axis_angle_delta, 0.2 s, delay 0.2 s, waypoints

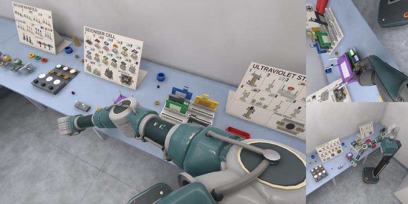R 566 -21 83, 64 -76 -13, -51 -29 -81, 0, tips 15 44 124, 24 46 122, 6 57 126, -10 43 55, -22 42 51. Base. Head -27 55. Camera 118 -33 718, 51 -26 -82, -45 -89 0

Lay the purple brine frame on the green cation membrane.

position: 0.0 0.0 0.3; rotation: -0.45 -0.88 0.15 0.1; thumb: 0.0 -0.3 0.0; index: 0.0 0.2 0.0; middle: 0.0 0.2 0.0; ring: 0.0 0.0 0.0; little: 0.0 0.0 0.0
base: 0.0 0.0 0.0
head: 0.4 -0.1
